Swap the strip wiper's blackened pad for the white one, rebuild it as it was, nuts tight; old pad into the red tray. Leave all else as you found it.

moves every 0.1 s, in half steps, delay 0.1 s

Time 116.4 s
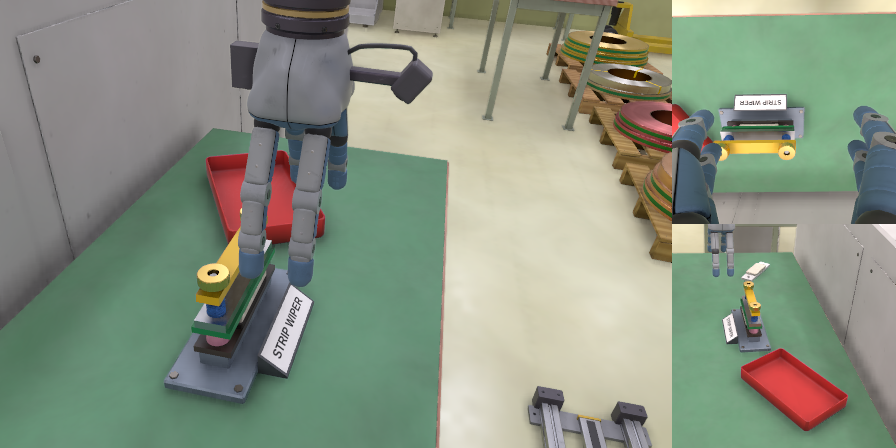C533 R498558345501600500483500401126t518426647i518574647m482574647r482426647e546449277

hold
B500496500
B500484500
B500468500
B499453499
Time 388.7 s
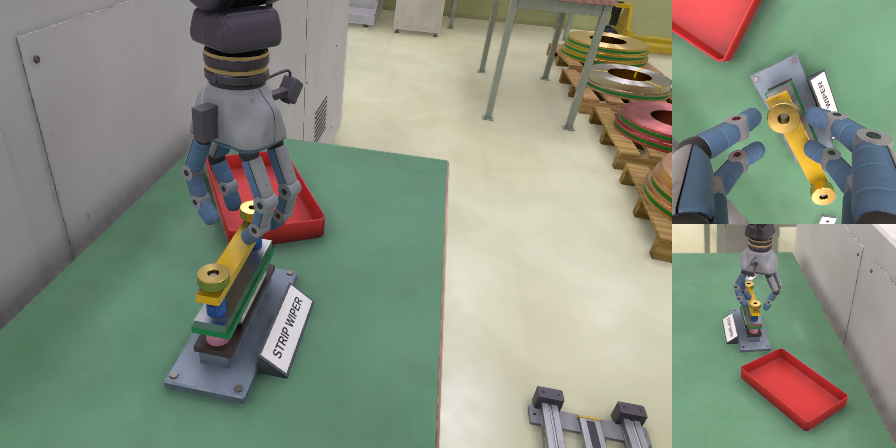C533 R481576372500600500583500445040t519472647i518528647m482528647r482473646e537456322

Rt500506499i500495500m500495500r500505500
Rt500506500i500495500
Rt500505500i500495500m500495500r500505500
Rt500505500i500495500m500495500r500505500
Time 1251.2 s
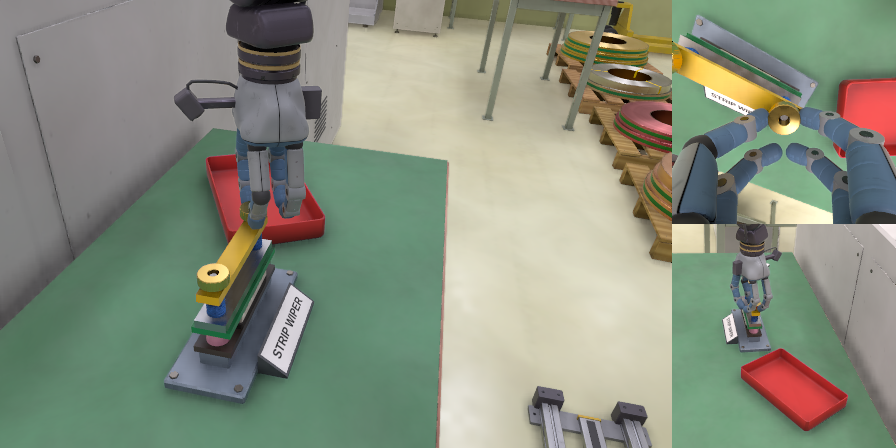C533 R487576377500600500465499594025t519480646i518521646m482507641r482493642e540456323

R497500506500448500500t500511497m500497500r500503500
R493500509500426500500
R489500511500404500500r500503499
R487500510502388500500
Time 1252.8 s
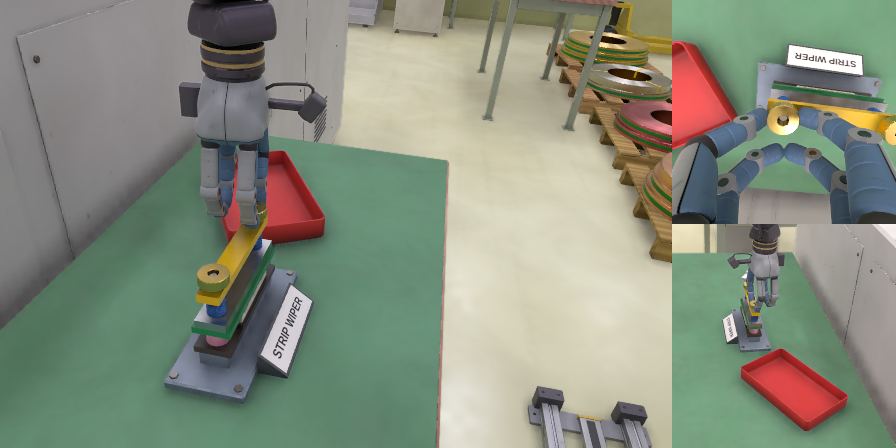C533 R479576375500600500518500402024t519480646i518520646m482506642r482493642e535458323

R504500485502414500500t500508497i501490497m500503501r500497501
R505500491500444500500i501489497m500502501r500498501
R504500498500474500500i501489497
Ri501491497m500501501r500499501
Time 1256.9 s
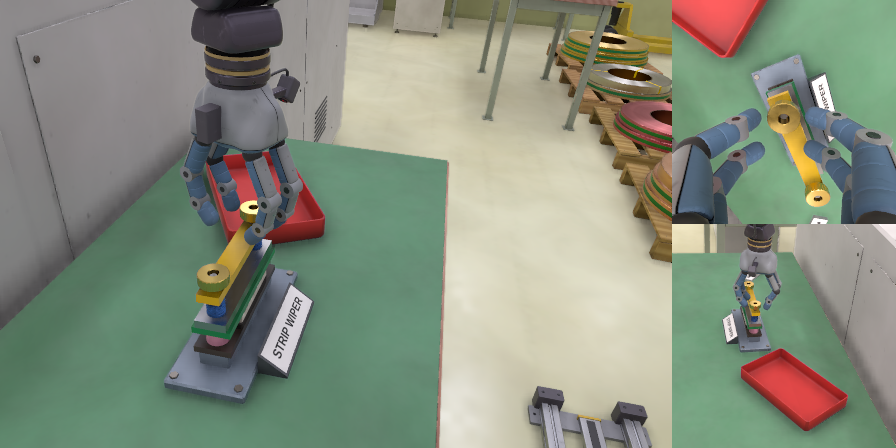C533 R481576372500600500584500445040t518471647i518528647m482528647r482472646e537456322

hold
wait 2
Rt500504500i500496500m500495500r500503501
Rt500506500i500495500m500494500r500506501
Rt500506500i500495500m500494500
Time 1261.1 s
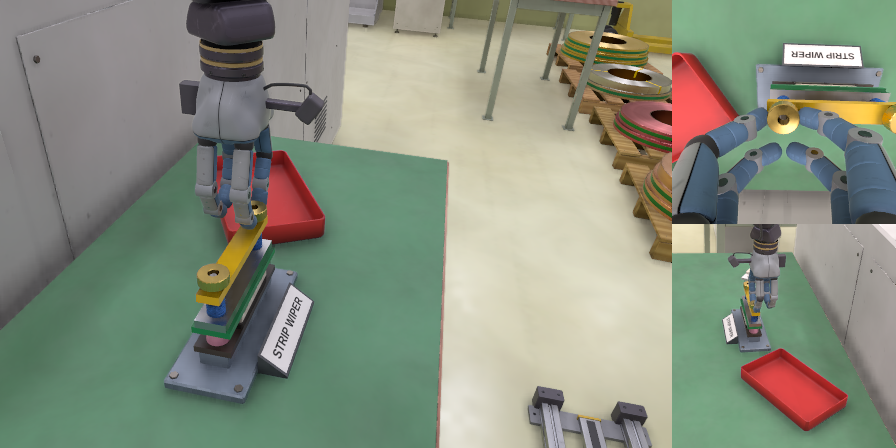C533 R479576376500600500508500400025t518479647i518520646m482509644r482491643e535458323

R503500488500416502500i502496499
R503500492500444500500t499507498i502493498m500501500r500499500
Rt499508497i502492497m500498499r500502499
R502500498500492500500t499509497i502491497m500497498r500504498
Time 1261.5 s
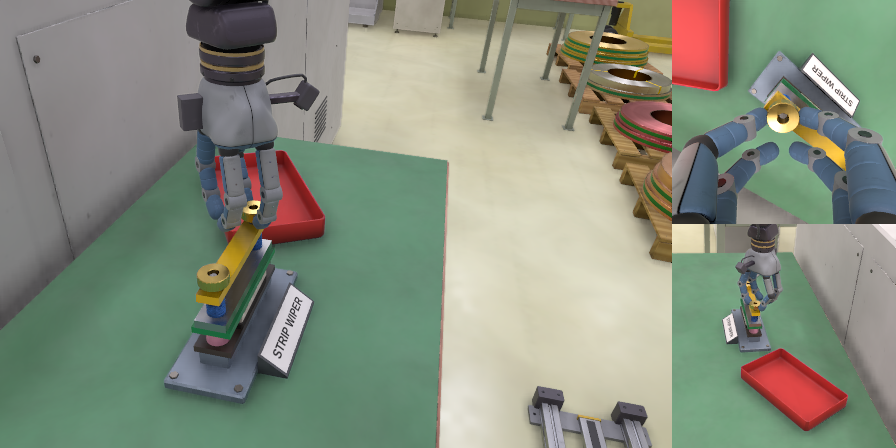C533 R479576373500600500555500417025t519479647i518521647m482512645r482487645e536457322

Ri502491497m500497499r500503499
Rt500510497i502489497m500496499r500504499
R500500500t500511497i502487496m500495499r500505499
R500500500500504500500t500506498i501494498m500498499r500502499
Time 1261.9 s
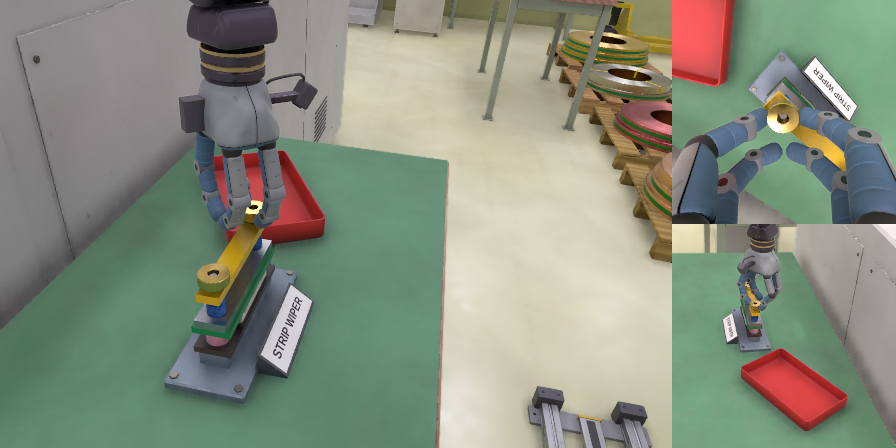C533 R480576373500600500558500419024t518480647i518520646m482508643r482492643e536457322

R500500500500510500500t499500500i500501500m500502500r500498500
R498500502500522500500t500499500m500504501r500497501
R496500504500536500500t500499500i500501500r500496501
R497500508500558500500i500501500m500503501
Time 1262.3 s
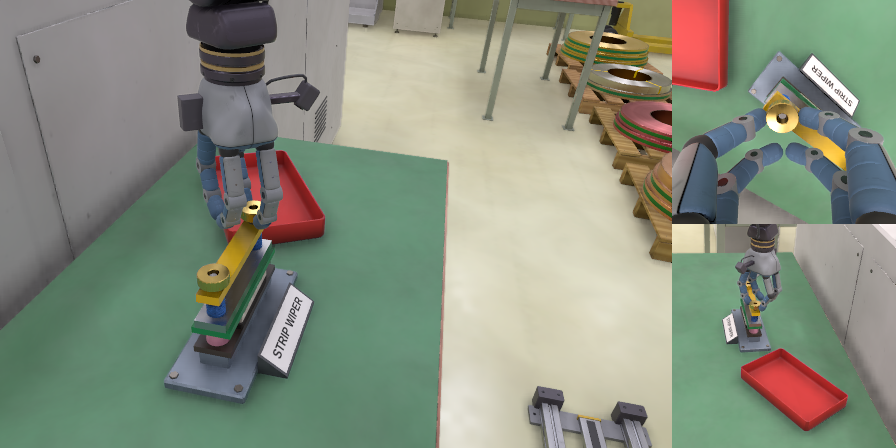C533 R479576374500600500546500411028t518478647i518521646m482510643r482490644e536457323

R497500512500588500500t500499500i500501500m500503500r500497500
R500500516498608498500t500496499i500505500m500506500r500494500
R500500518498616498500t500492499i500507500m500513502r500487502
R504500518500616500500i500506500m500513502r500487502
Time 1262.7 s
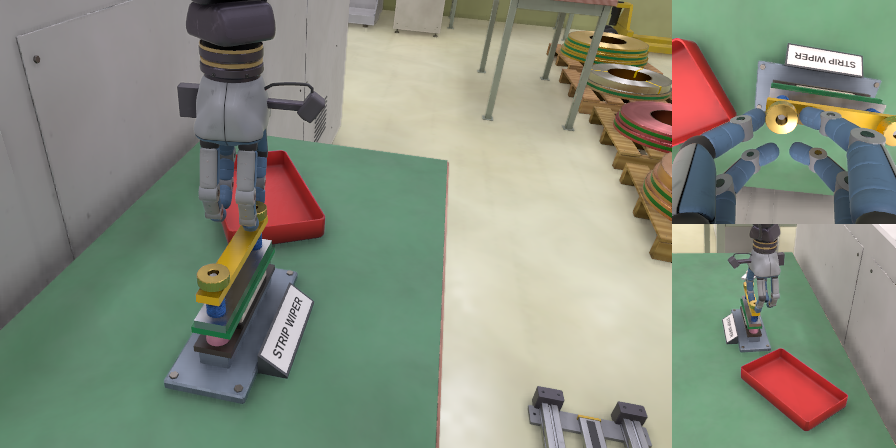C533 R479576377500600500479500402036t518473646i518525647m482516644r482484644e535458324

R508500515500616500500t500498500i500503500m500511502r500489502
R512500515498616500500m500507501
R514502513498616500500m500504501
R515500508500616500500t500501500r500498501
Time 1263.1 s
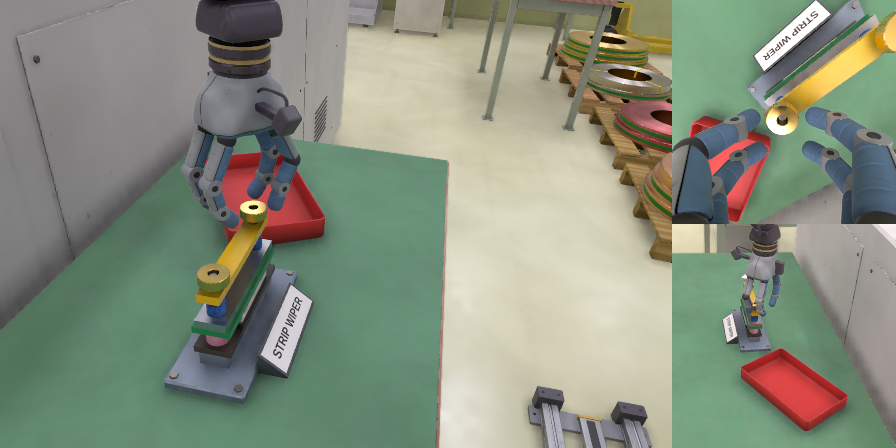C533 R481576380500600500415500448041t518471646i518528647m482527646r482473646e536458326

R517500504500616500500
R518500502498618500500
R518500498498618500500
R515500494498616498500
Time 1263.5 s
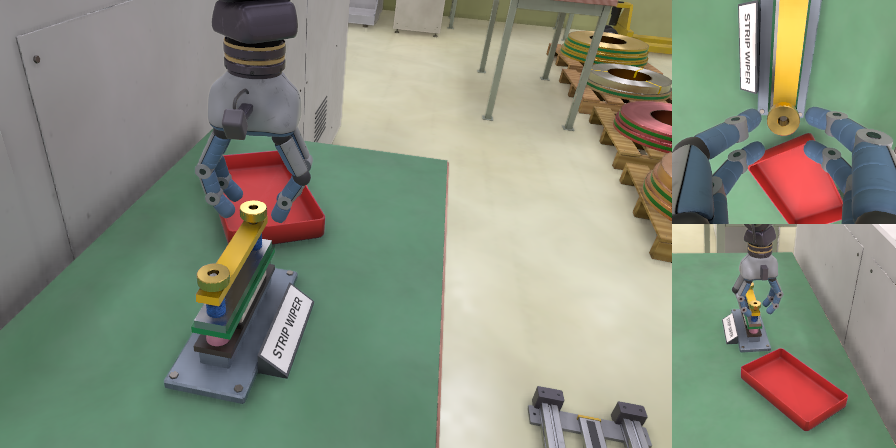C533 R485576380499600500404499527040t518472646i518528647m482528646r482472647e538457325

R515500490500616498500
R513500488500616500500
R511500487500616500500
R507502489498592500500
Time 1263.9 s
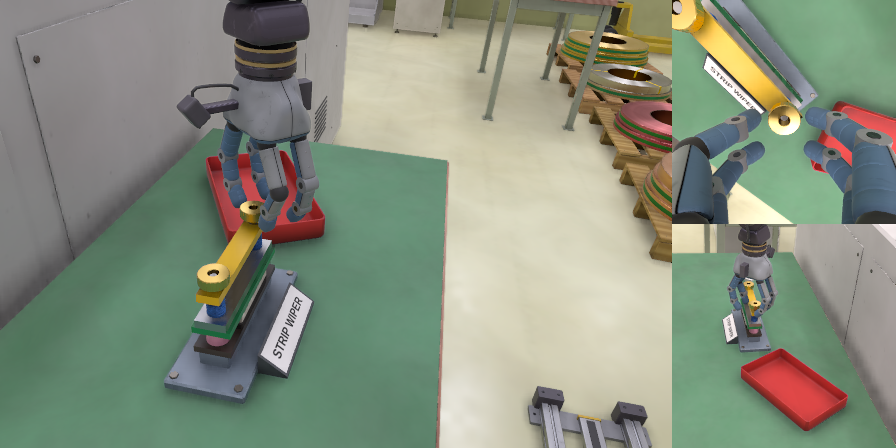C533 R487576378500600501445499583040t518472646i518528647m482528646r482472647e539456324

R503500494498550500500
hold
hold
hold
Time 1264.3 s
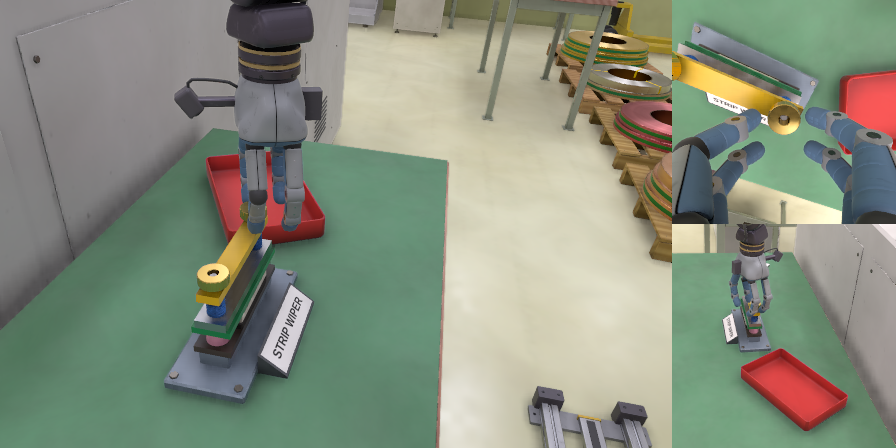C533 R488576377500600500474500597040t518472646i518528647m482528646r482472647e540455323

Rt500503500i500497500m500497500r500504500
Rt500507500i500495500m500495500r500505500
Rt500510500r500505500
Rt500505500i500495500m500495500r500505500
Rt500504500i500495500m500495500r500505500
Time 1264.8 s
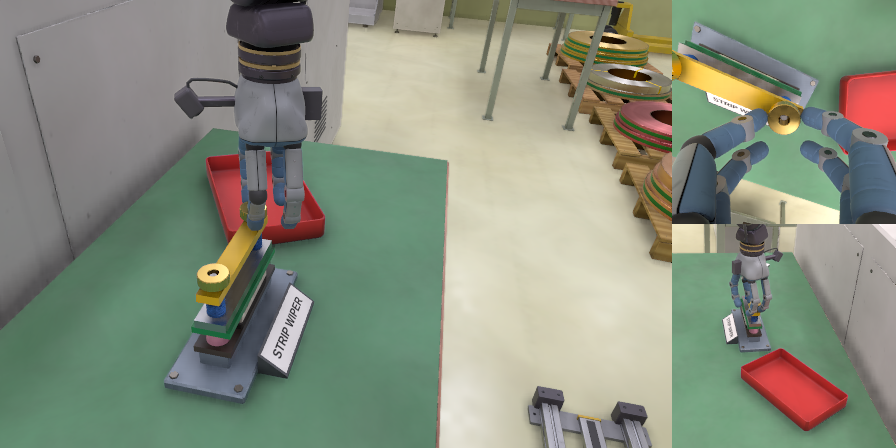C533 R488576377500600500474500597028t518479647i518523647m482523646r482477647e540456323

Rt500499500i500495500r500505500
Rt500503499i500496499m500497499r500504499
Rt500508497i500490496m500492497r500508496
Rt500513496i500485494m500487495r500513494
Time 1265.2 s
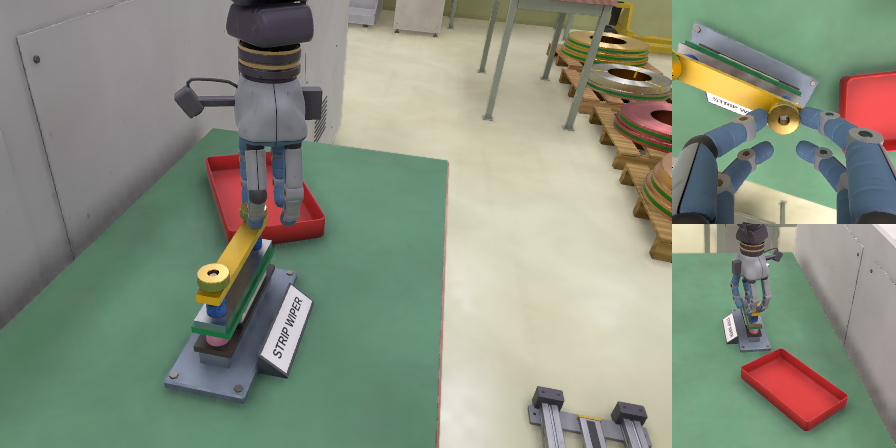C533 R488576377500600500474500597026t518479646i518521647m482518645r482483646e540456323

Rt500513496i500484494m500488495r500512495
R500500500500494500500t500513496i500483494m500491497r500509497
R500500502502486500500r500504499
R498500504502468500500m500498500
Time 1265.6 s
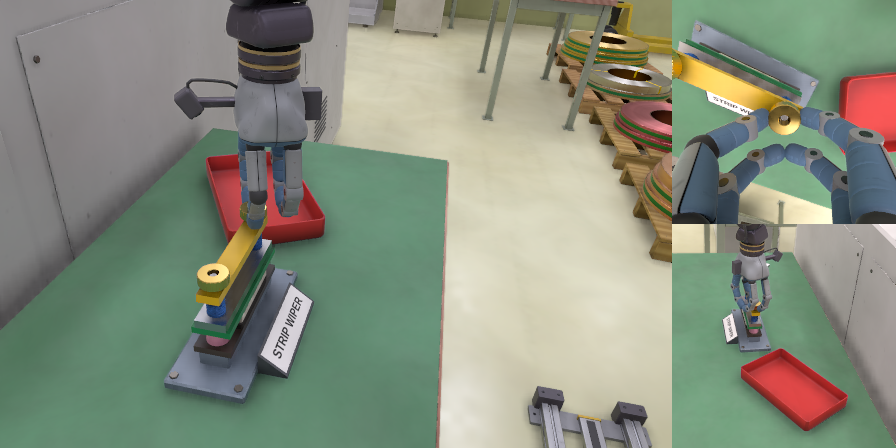C533 R488576377500600500470500595024t518481646i518521646m482507642r482494641e540456323

R497500506500448500500t500511496i500484495m500499500r500501500
R495500511500428500500i500485495m500501500r500500501
R491500513500410500500t499509497i500487496m500502501r500499501
R487500512502400500500t499508497i500489496m500503501r500498501
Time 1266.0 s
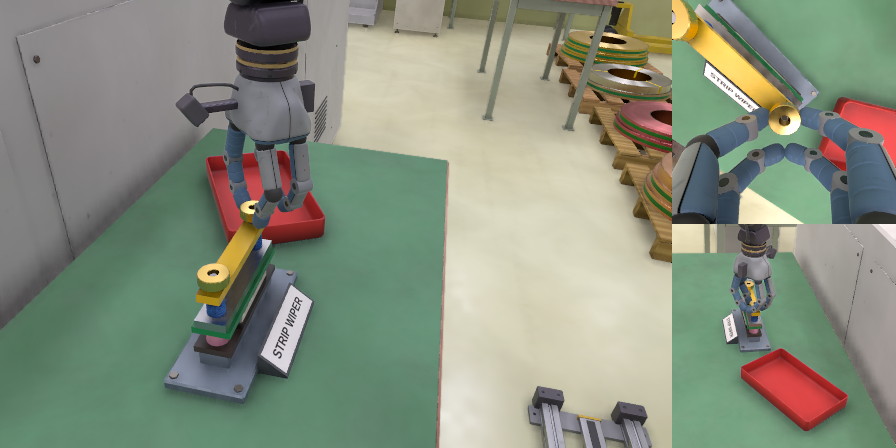C533 R487576379500600500430500572024t519481646i518521646m482508642r482493642e539456325

R485500508502396500500i500489497r500497501
R487498508502394502500i500491497m500502501
R485500508500394502500
R484500502500394500500t499510497i501488497m500499500r500501500
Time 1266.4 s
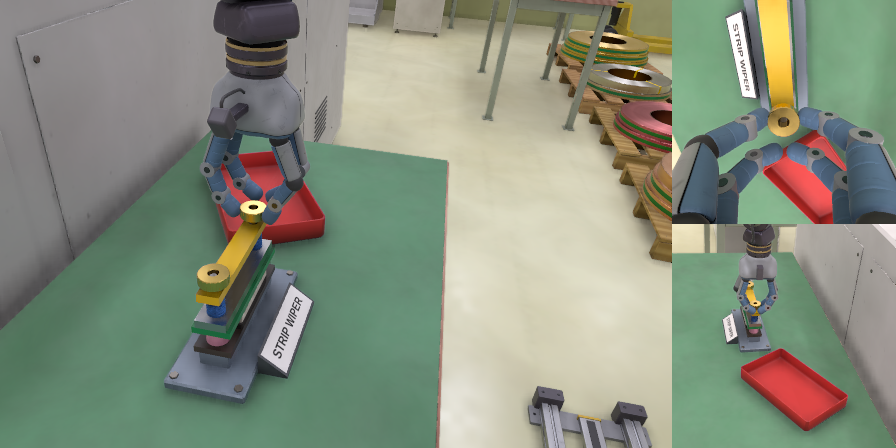C533 R484576380500600500400500507024t519480646i518520646m482510643r482490643e537458326

R484500500502394500500i501487496m500497499r500503499
R483500496502394500500t499512496i501487496m500496498r500504498
R485500494502394502500t500511496i501487496m500498499r500502499
R485498492502394502500t499509497i501490497m500501501r500499501
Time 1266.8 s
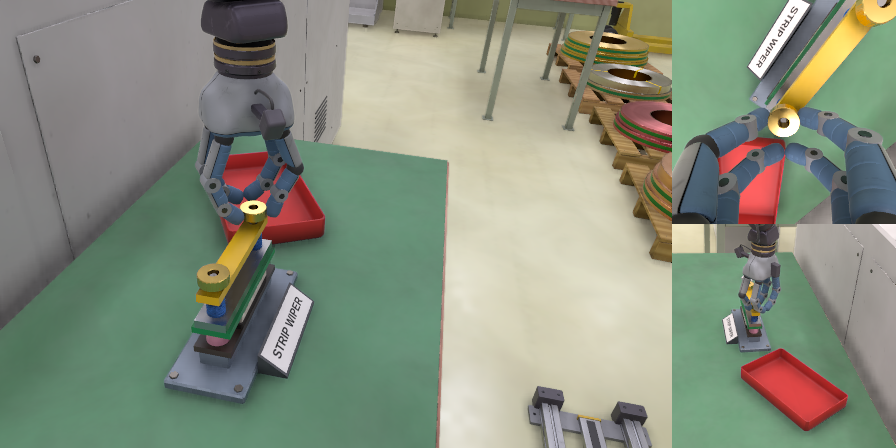C533 R481576379501600500416500445024t519480647i518520646m482508642r482493642e536458326

R486498487500394500500t499508497i501491497m500503501r500497501
R490500485500394500500i501491497m500504501r500496501
R490500485500394502500t499507498i501494498m500504501r500496501
R498500482502394502500t499508498i501493498m500502501r500498501
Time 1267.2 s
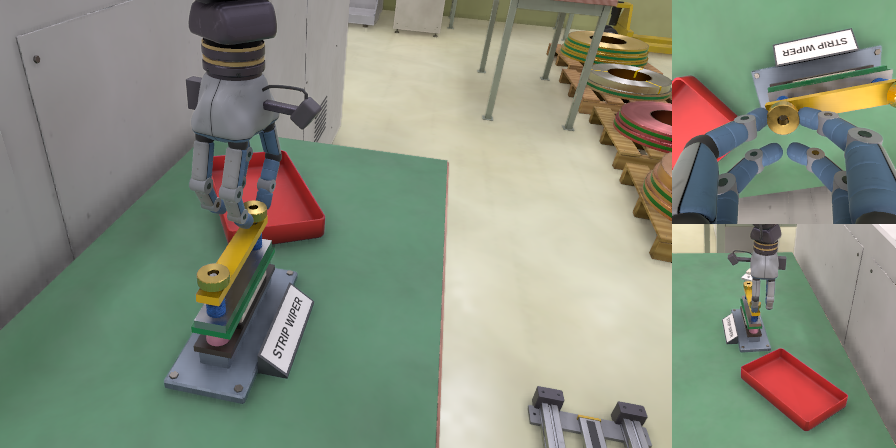C533 R479576377500600500484500401025t519479647i518520646m482511643r482489643e535458324

R500500484502394500500t499512496i501488496m500497499r500503499
R502500484500404500500t499514495i501486495m500494497r500506497
R503500488500420500500t500512496i501487496m500495498r500505498
R503500492500446500500t499511496i501488496m500499499r500502499
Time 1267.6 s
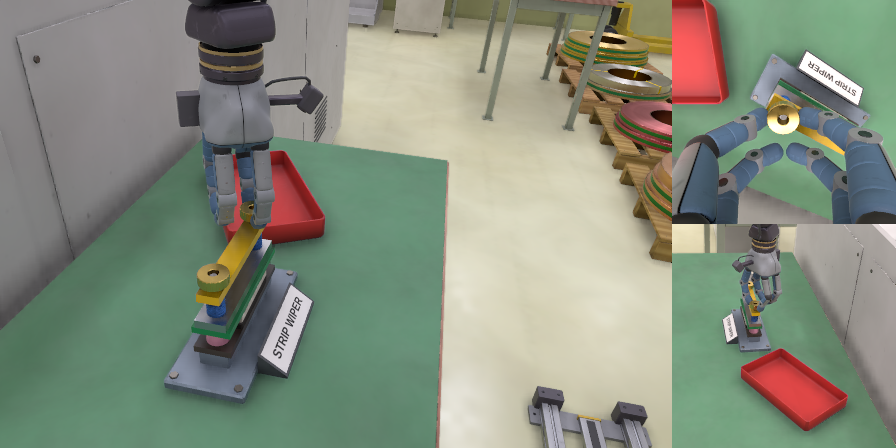C533 R479576374500600500548500412024t519480647i518520646m482508642r482493642e536457323

R501500494500474500500i502489496m500502501r500499501
Rt499509497i502491498m500503502r500497502
Ri502492498m500503502
Rt500508497i502492498r500497501
R500500500500504500500t500504499i501496499m500501500r500499500
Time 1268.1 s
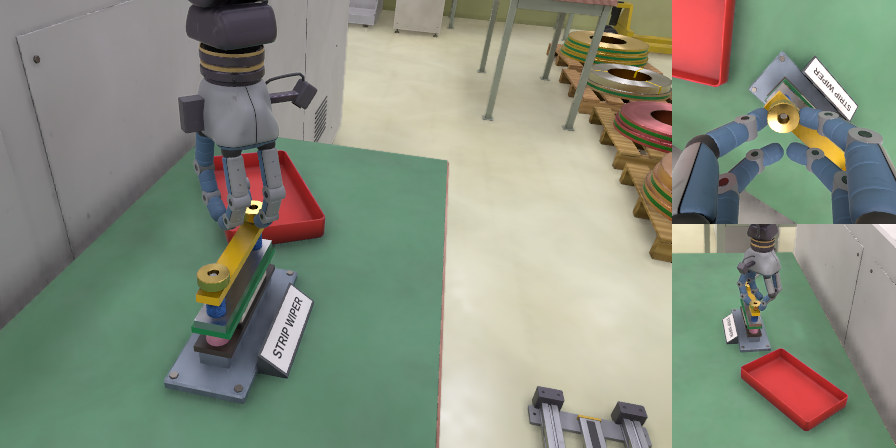C533 R480576373500600500558500419024t519480647i518520646m482510644r482491644e536457322

R500500500500510500500t500501500i500499500m500499499r500502499
R498500502500520500500t500499500i500501500r500501499
R498500504500534500500m500500499
R497500508500560500500t500500499i500501500m500501500r500499500
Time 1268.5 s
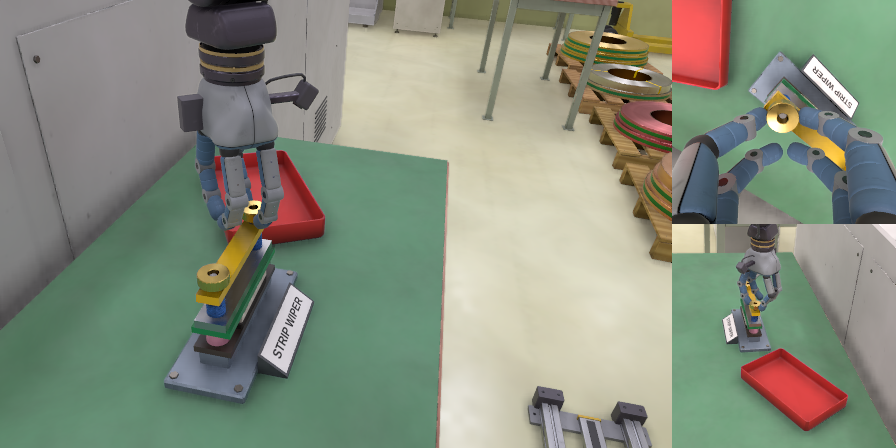C533 R479576374500600500550500413027t519478647i518521647m482510643r482491643e536457322

R497500512498588500500t500499499i500501499m500502500r500498500
R498500516498608500500t500496500i500505500m500506501r500494501
R502500518498616500500t500492499i500508500m500513502r500486502
R504500518500616500500t500494500i500506500m500514503r500485503
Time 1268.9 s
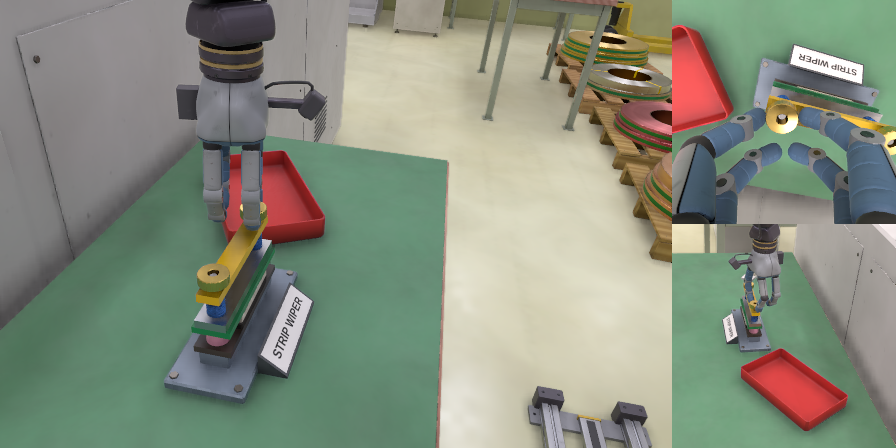C533 R479576376500600500490500401033t519475647i518524646m482513643r482488643e535458324

R508502515500616498500t500498500m500511503r500487503
R512502513498616498500m500507502
R514500513498616500500r500496501
R515498510500616500500
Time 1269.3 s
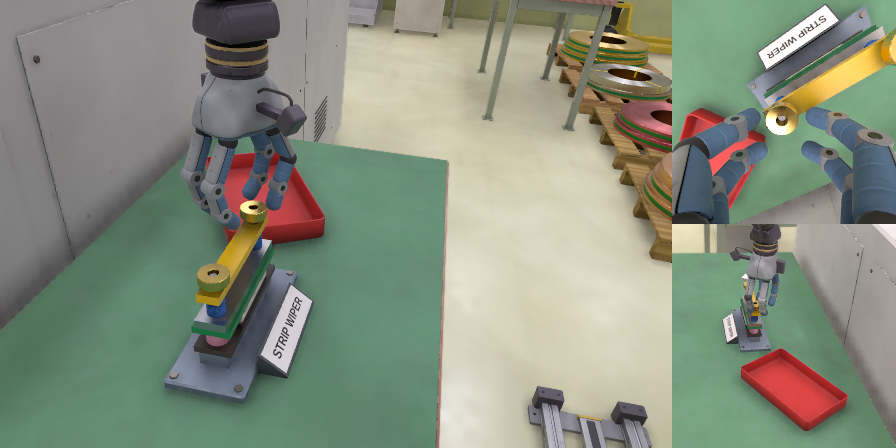C533 R481576379500600500420500439041t519471647i518529646m482526646r482474646e536458326

R517500504500616500500
R518502500500616500500m500501500
R518500498498616500500
R516500496498616500500
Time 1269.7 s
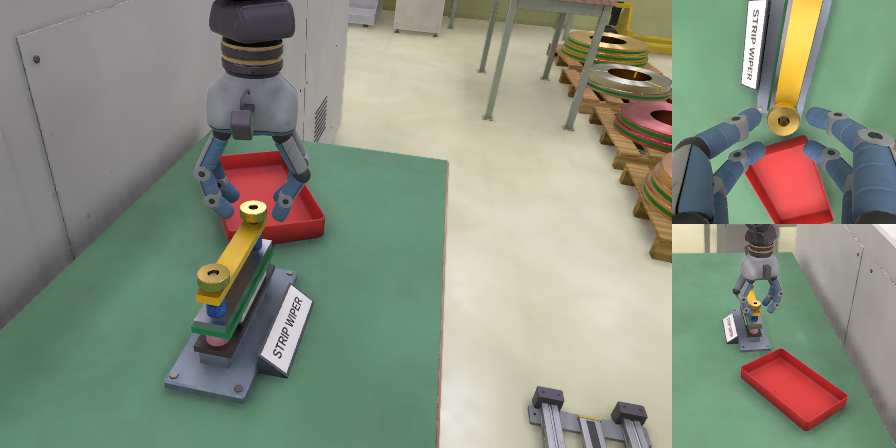C533 R484576380500600500400500506041t519472647i518529646m482527647r482473646e537458325

R515500492498616500500
R513500488500616500500
R511500487500616500500
R506500483498616498500
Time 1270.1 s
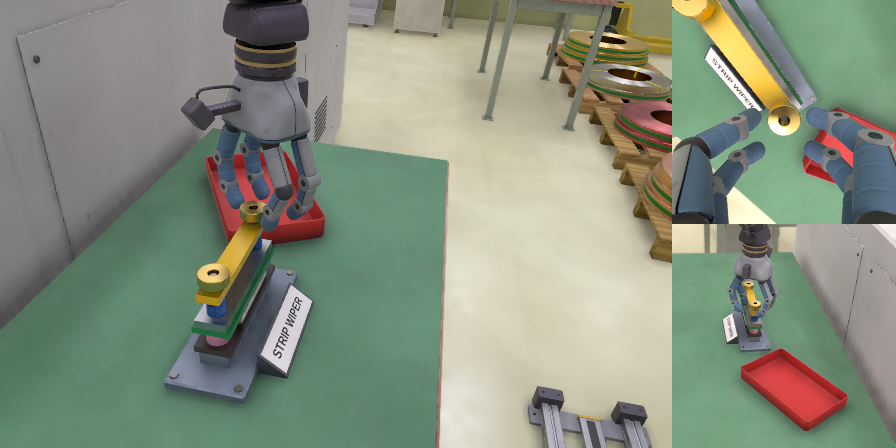C533 R487576378499600500444499583041t519472647i518529646m482528647r482473646e540456324

R504500481498616498500
R500500482500616500500
R498500484500616500500
R494500485498616500500
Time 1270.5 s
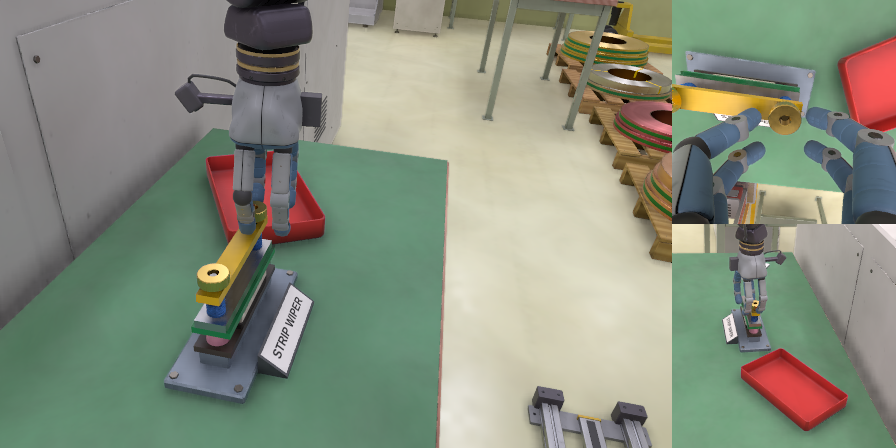C533 R488576375500600500512500599041t519472647i518529646m482528647r482473646e540455322

R490500485498616500500
R486500487500616500500
R485502490500616500500
R483502494498616500500
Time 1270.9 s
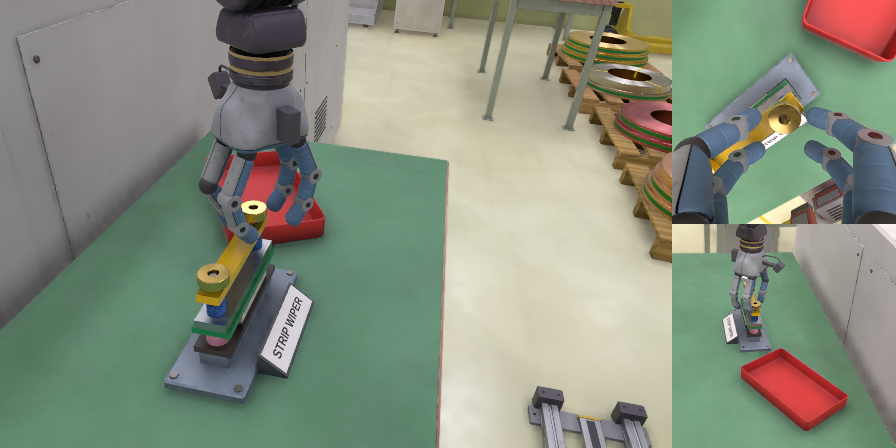C533 R485576372500600500586500551041t519472647i518529646m482528647r482473646e539455321

R483500496498616500500
R482500500498616500500
R482500504500616500500
R487500506500592498500
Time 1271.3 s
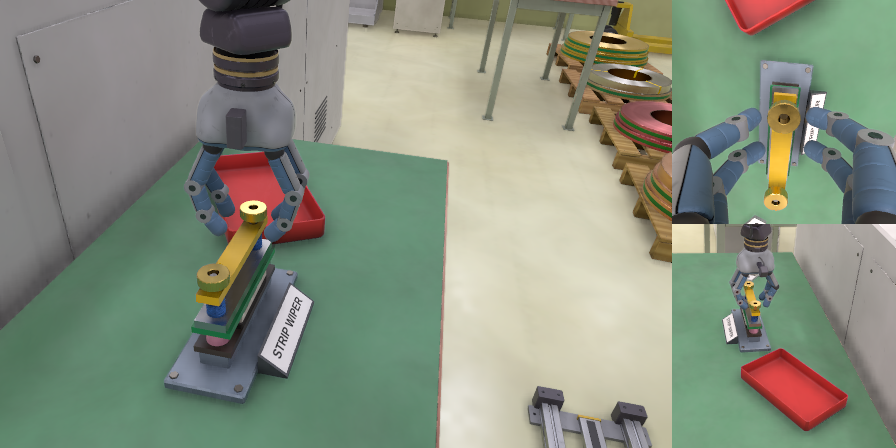C533 R482576371499600500596501473041t519472647i518529646m482528647r482473646e537456321

R494500503500548500500
hold
hold
hold
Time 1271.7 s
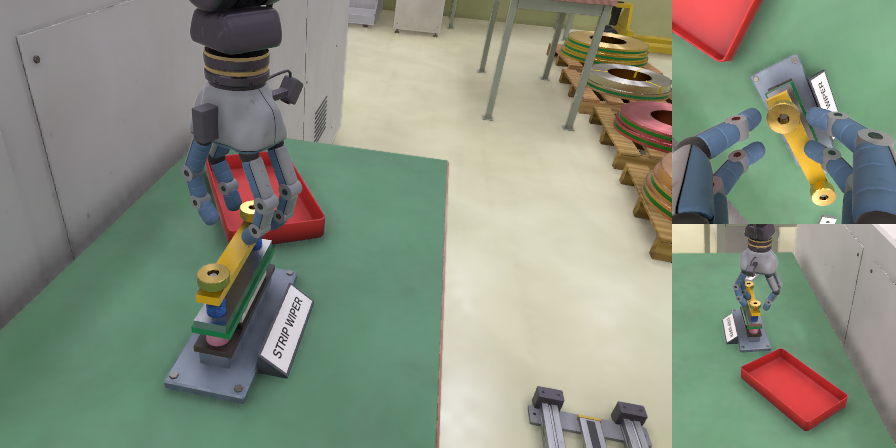C533 R481577372500600501583501445041t519472647i518529646m482528647r482473646e537456321

Rt500504500i500497500m500497500r500503500
Rt500505500i500494500m500495500r500505500
Rt500505500i500491500
Rt500505500i500496500m500495500r500505500
Rt500505500i500496500m500495500r500505500
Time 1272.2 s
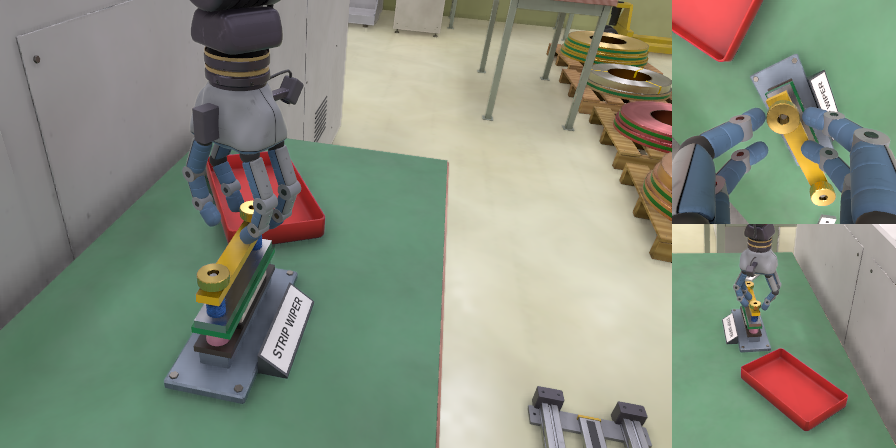C533 R481577372500600500583501445030t519477647i518522646m482524647r482477646e537456321

Rt500505500i500501500m500495500r500505500
Rt500504499i500495499m500495499r500504499
Rt500508496i500488496m500491496r500509496
Rt500511495i500482494m500486494r500513494
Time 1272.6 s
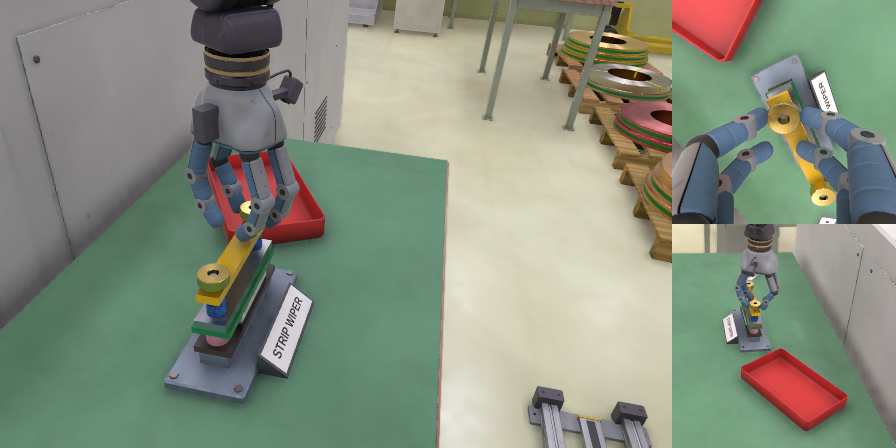C533 R481576372499600501583501445026t519479647i518522646m482518646r482482646e537456321

Rm500489495
R500498500500496500500t500512496i500483494m500492497r500508497
R502498498500486500500m500497500r500504500
R504498498500470500500
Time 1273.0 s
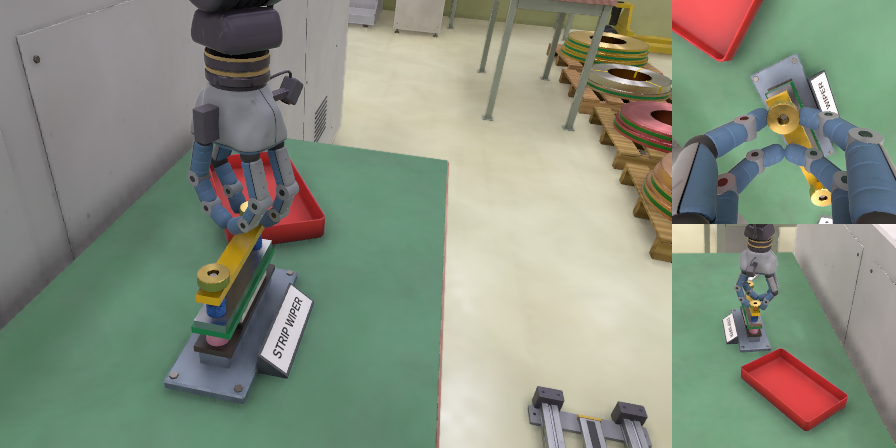C533 R481577372500600500585501447024t519480646i518520646m482507641r482493641e537456321

R508498497500450500500
R512498497500426500500
R514498498502402500500
R516500500502388500500i500485495m500499499r500501499
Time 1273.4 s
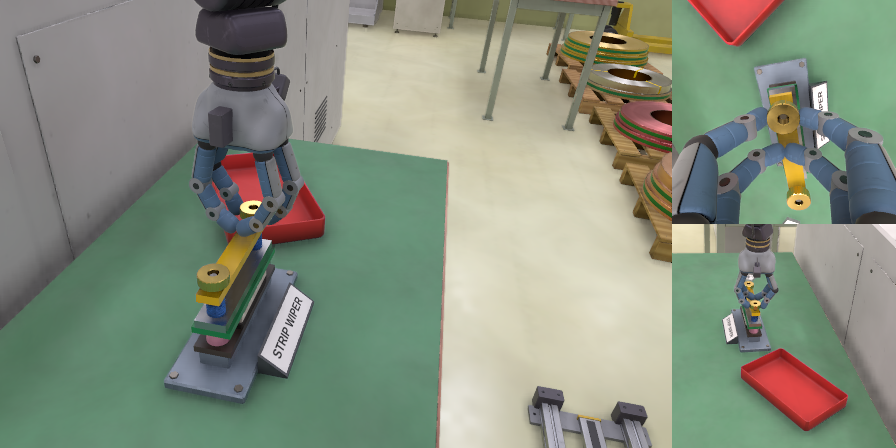C533 R483576371500600500599500484024t520480646i518520646m482507642r482494642e538455321

R516500502502382500500t499511496r500500499
R517500508500380500500t499509497i500487496m500501500r500498500
R514498513500380500500i500486496r500499500
R512500515500380500500i500485495
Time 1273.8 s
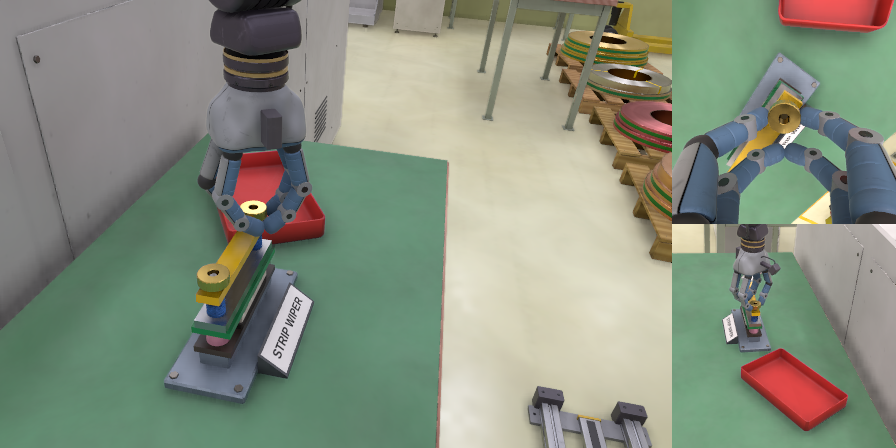C533 R486576372500600500585500553024t519480646i518521646m482507642r482493642e539455321

R510500515502380500500t499510497i501484495m500499500r500502500
R508500513502382500500
R502500516500382502500t499509498i501487496m500501501r500499501
R498500516500380500500
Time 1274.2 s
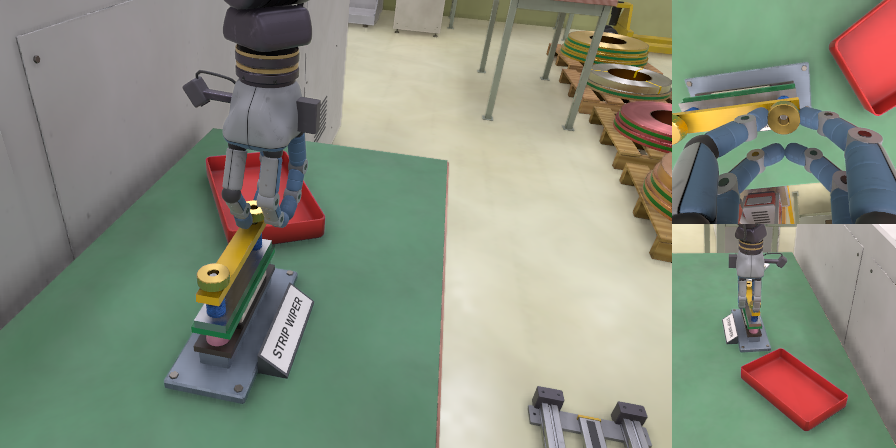C533 R487576375500600501509499600024t519480647i518521647m482508642r482493642e540455323

R498500516500380500500t499507498i501488496
R492500515502380500500t499506498i501490497m500504501r500496501
R490500515502382500500t499504499i501493498m500506502r500494502
R487500512502382500500t499503498i501495498m500507502r500493502
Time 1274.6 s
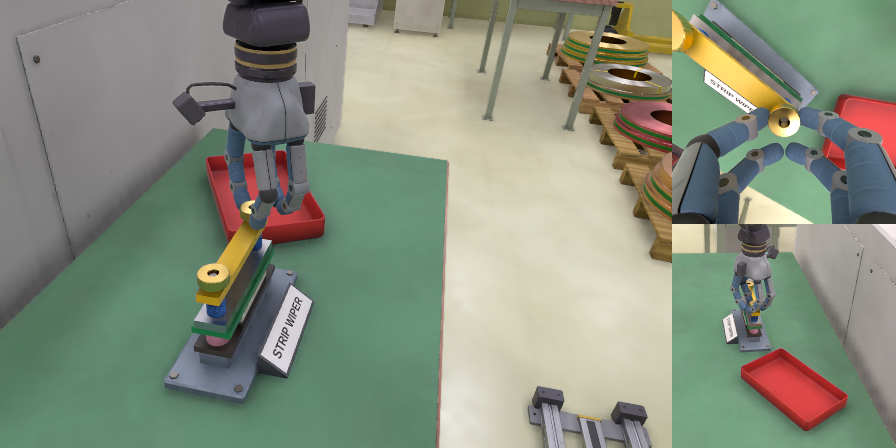C533 R486576379500600500432500574025t519480647i518521647m482510643r482490643e539457325

R485500508500380500500t500503499i501495499r500494502
R483500506500380500500t500504498i501494498r500497500
R482500500500382500500t500505498i501492497m500499499r500501499
R482500498502382502500t499506498i501491497m500497499r500503499
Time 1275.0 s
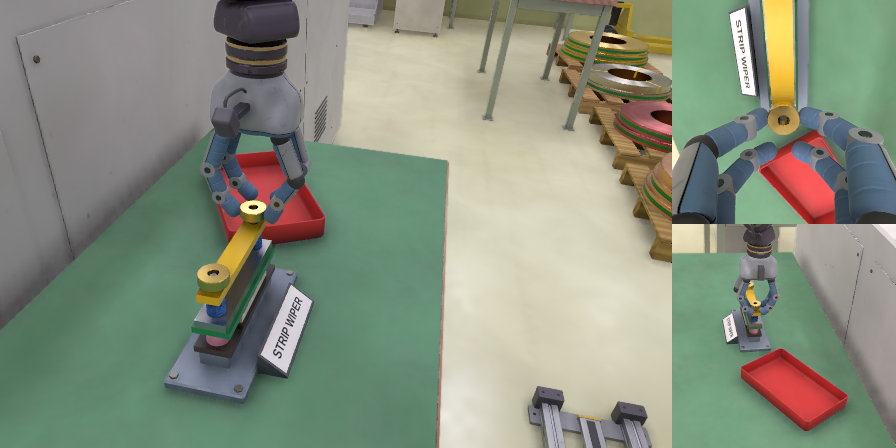C533 R483576380500600500400500500025t519479647i518521646m482516645r482484645e537458326

R483500494502382502500t499508498i501490497m500495499r500505499
R485500490502382500500t499506498i501492498m500499500r500501500
R484500488502380500500t499508498i501491498m500499500r500502500
R490500485500380500500t500506498i501493498m500501500r500499500
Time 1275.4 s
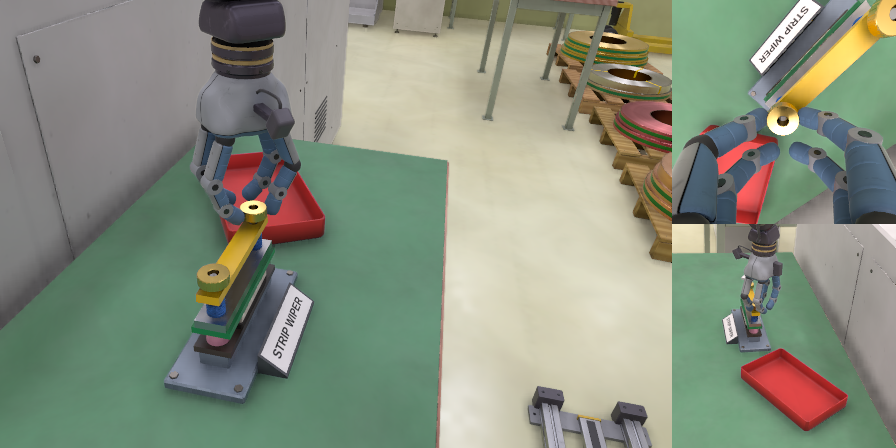C533 R480576379500600500425500434025t519479647i518520646m482512644r482488644e536458325

R492498485500382500500t500507498i501492498
R496500482500382500500i501493498
R500500482500382502500
R502500482500394502500t499508498i501491497m500499500r500501500
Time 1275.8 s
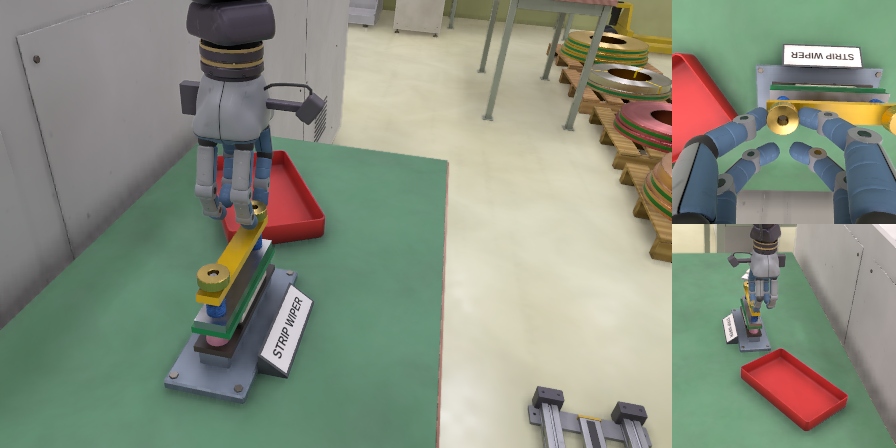C533 R479576376500600500498500400025t519479647i518520646m482513644r482487644e535458324

R505500487502416500500t499506498i501493497m500501500r500500501
R503500492502444500500t499507498i501492497m500499500
R502500496500474500500i501493498m500501500r500499500
Ri501493498
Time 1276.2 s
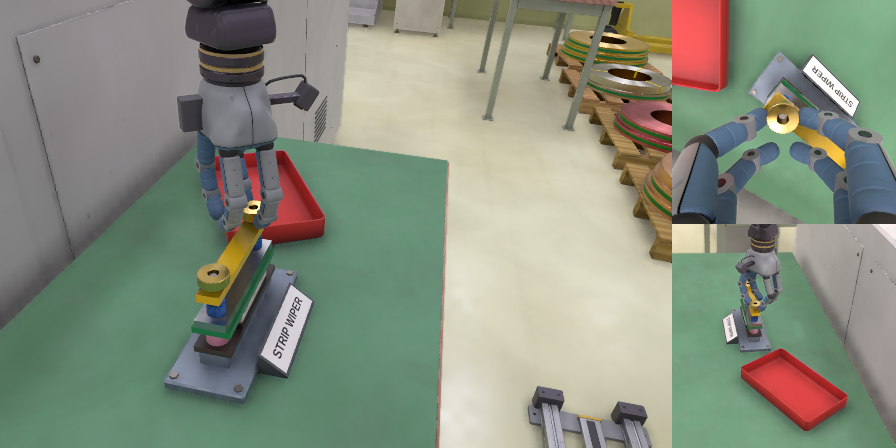C533 R479576373500600500555500417025t519479647i518520646m482513644r482487645e536457322

Ri501493498
R500500500500500500500t500508498i501491498m500499500r500502500
R500500500500502500500t500504499i500496499m500499500r500501500
R498500500500508500500t500499500i500499500m500499500r500500501
R498500502500520500500i500501500m500501500r500498500
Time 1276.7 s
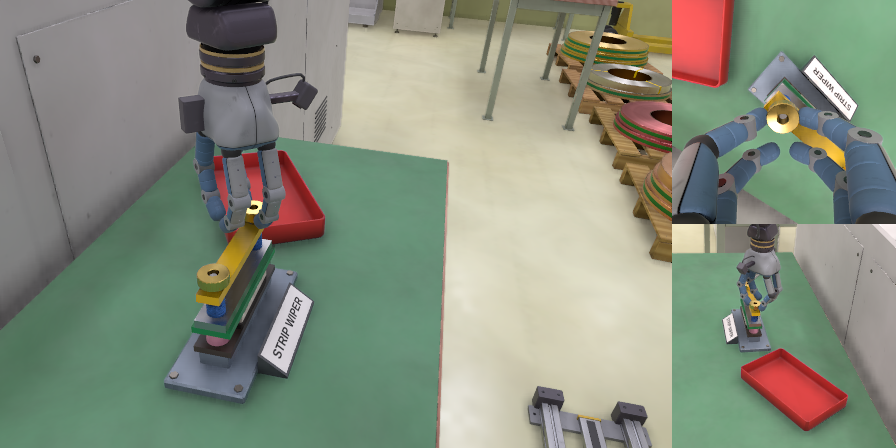C533 R480576373500600500556500417026t519479647i518520646m482513644r482488644e536457322

R496500504500536500500t500499500m500502500
R497500508500558500500t500499500i500501500m500503500r500498500
R497500512500582500500i500501500r500498500
R500500516498600500500t500495499i500505499m500506500r500494500
